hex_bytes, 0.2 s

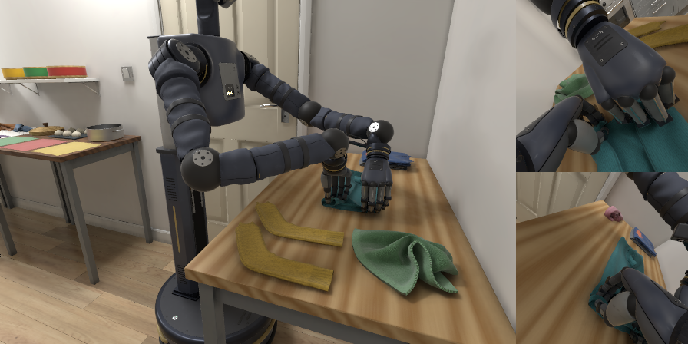R 203 355 772, 1 100 0, 37 0 93, 0, tips 17 44 121, 21 59 125, 4 58 124, -13 56 122, -28 57 109. L 299 358 731, -1 100 -3, 37 4 93, 1, tips 17 -44 120, 20 -60 125, 4 -61 124, -12 -57 122, -27 -58 109. Base. Camera 1172, -1 32 95, 100 2 0

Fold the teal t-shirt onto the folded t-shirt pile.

804809804800800800FFF8048118007FC7EE7FA7FF7F18038007EC8017F67E58007FF8087FD800800800FFF80080080080780E7F9807811803800800800800800800800800800
